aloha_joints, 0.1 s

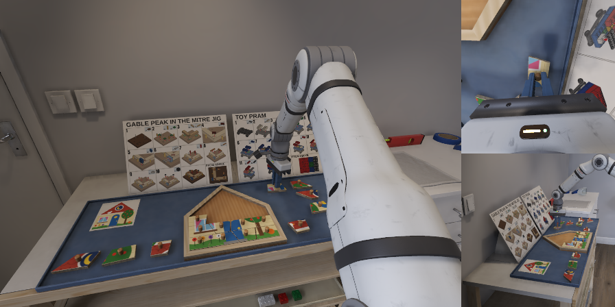R joints 12 57 78 -1 46 -109, 693 -137 36, 0 -1 -100, 99 13 0, 12. Torso joints 530. Camera 22 165 548, 87 -15 -47, -17 -98 -1
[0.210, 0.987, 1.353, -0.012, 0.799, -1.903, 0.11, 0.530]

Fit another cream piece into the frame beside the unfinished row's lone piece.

[0.209, 0.975, 1.359, -0.012, 0.804, -1.903, 0.00, 0.530]
